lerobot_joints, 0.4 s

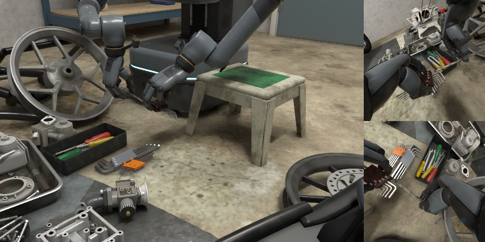R joints 54 13 -62 65 -127 85 -113, 448 97 162, -60 8 -80, 78 -15 -61, 2, tips 16 38 123, 24 56 125, 6 55 125, -14 42 56. L joints 42 85 -96 110 -36 -12 139, 452 230 161, -1 -30 -95, -99 17 -4, 36, tips 18 -21 124, 26 -73 125, 6 -73 125, -14 -43 56. Torso joints 48. Camera 1140 906 539, -70 -58 -42, -64 77 1
{"right_j1.pos": 54.1, "right_j2.pos": 13.1, "right_j3.pos": -61.8, "right_j4.pos": 65.4, "right_j5.pos": -126.5, "right_j6.pos": 85.1, "right_j7.pos": -113.3, "right_grip.pos": 2, "right_thumb_x.pos": 16.3, "right_thumb_y.pos": 37.7, "right_thumb_z.pos": 123.2, "right_index_x.pos": 24.3, "right_index_y.pos": 55.9, "right_index_z.pos": 124.5, "right_middle_x.pos": 5.6, "right_middle_y.pos": 55.5, "right_middle_z.pos": 124.9, "right_ring_x.pos": -13.5, "right_ring_y.pos": 42.2, "right_ring_z.pos": 56.4, "left_j1.pos": 42.5, "left_j2.pos": 84.7, "left_j3.pos": -96.0, "left_j4.pos": 110.2, "left_j5.pos": -36.2, "left_j6.pos": -12.0, "left_j7.pos": 139.2, "left_grip.pos": 37, "left_thumb_x.pos": 17.8, "left_thumb_y.pos": -21.1, "left_thumb_z.pos": 123.5, "left_index_x.pos": 25.9, "left_index_y.pos": -73.2, "left_index_z.pos": 124.9, "left_middle_x.pos": 5.6, "left_middle_y.pos": -73.0, "left_middle_z.pos": 124.7, "left_ring_x.pos": -13.5, "left_ring_y.pos": -42.6, "left_ring_z.pos": 56.1, "t1.pos": 48.4}

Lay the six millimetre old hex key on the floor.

{"right_j1.pos": 52.6, "right_j2.pos": 17.4, "right_j3.pos": -62.1, "right_j4.pos": 70.3, "right_j5.pos": -125.6, "right_j6.pos": 85.4, "right_j7.pos": -113.2, "right_grip.pos": 0, "right_thumb_x.pos": 17.9, "right_thumb_y.pos": 47.9, "right_thumb_z.pos": 120.3, "right_index_x.pos": 24.3, "right_index_y.pos": 51.3, "right_index_z.pos": 123.1, "right_middle_x.pos": 5.6, "right_middle_y.pos": 50.1, "right_middle_z.pos": 122.7, "right_ring_x.pos": -13.4, "right_ring_y.pos": 42.3, "right_ring_z.pos": 56.3, "left_j1.pos": 42.5, "left_j2.pos": 84.8, "left_j3.pos": -96.0, "left_j4.pos": 110.3, "left_j5.pos": -36.1, "left_j6.pos": -12.0, "left_j7.pos": 139.2, "left_grip.pos": 22, "left_thumb_x.pos": 21.5, "left_thumb_y.pos": -47.3, "left_thumb_z.pos": 116.4, "left_index_x.pos": 23.9, "left_index_y.pos": -54.5, "left_index_z.pos": 120.0, "left_middle_x.pos": 5.6, "left_middle_y.pos": -64.2, "left_middle_z.pos": 122.4, "left_ring_x.pos": -13.3, "left_ring_y.pos": -41.9, "left_ring_z.pos": 56.7, "t1.pos": 48.4}
